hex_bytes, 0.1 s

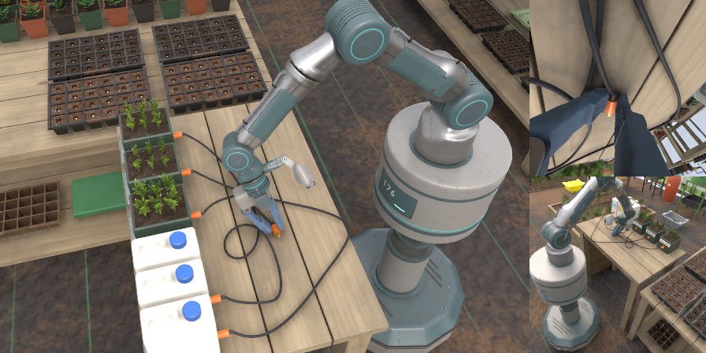R 33 1097 776, 38 91 -19, 90 -32 29, 16. Base. Camera 1973, 0 76 65, 100 0 0

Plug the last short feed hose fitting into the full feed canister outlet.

800800800800800800D2D800800800
